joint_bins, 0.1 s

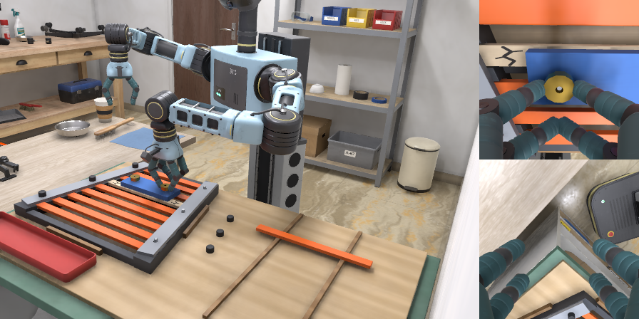R joints 112 64 -93 118 -74 100 75, 400 -241 198, 0 0 -100, -94 34 0, 60, tips 19 -38 131, 19 38 131, -19 37 131, -19 -38 131. L joints 75 52 -75 109 -92 97 -9, 434 195 73, -9 -4 -100, 42 -91 0, 19, tips 19 18 129, 19 -18 131, -19 -5 125, -19 4 126. Torso joints 658. Base. Camera 903 1178 587, -54 -75 -38, -82 57 4

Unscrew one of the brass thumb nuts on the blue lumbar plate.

128 128 128 128 128 128 128 137 128 128 128 128 128 128 128 128 128 128 128 128 127 128 130 129 126 125 170 11 128 128 128 128 128 128 128 128 128 128 128 128 128 128 128 128
